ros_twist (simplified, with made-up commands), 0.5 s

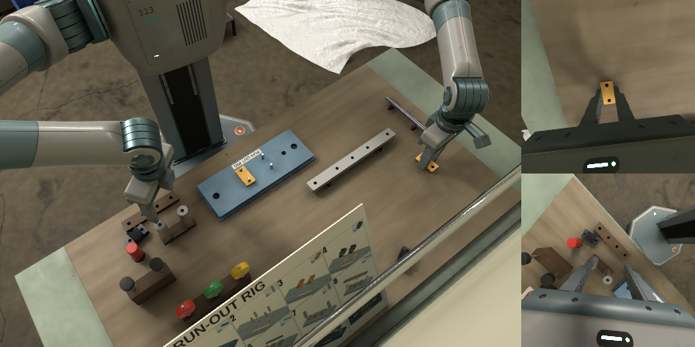R 467 -203 126, -9 -8 -99, -72 69 1, 74. L 628 459 27, 0 0 -100, 20 -98 0, 27. Base. Camera 959 -162 977, -46 20 -87, 45 89 -4

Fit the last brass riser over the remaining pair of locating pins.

right_twist: {linear: {x: 0.009, y: -0.141, z: -0.037}, angular: {x: -0.06, y: 0.05, z: -0.62}}
right_gripper: {position: 0.074}
left_twist: {linear: {x: 0.000, y: -0.001, z: 0.000}, angular: {x: 0.00, y: 0.00, z: 0.00}}
left_gripper: {position: 0.018}
cmd_vel: {linear: {x: 0.000, y: 0.000}, angular: {z: 0.000}}
